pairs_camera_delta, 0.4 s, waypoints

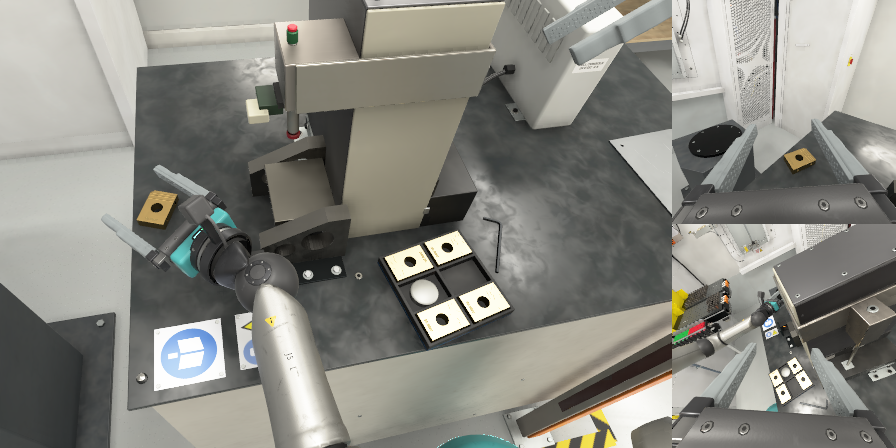R 230 -181 453, -82 44 38, 10 -54 84, 80. L -257 -34 602, -80 -44 41, 59 -73 36, 80. Camera 623, 7 -57 -82

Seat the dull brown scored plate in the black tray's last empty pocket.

R: position x=+0 y=+0 z=+0 rotation rx=-0.1 ry=+0.0 rz=-0.1 | L: position x=-16 y=-12 z=+94 rotation rx=-17.1 ry=+5.0 rz=-14.5
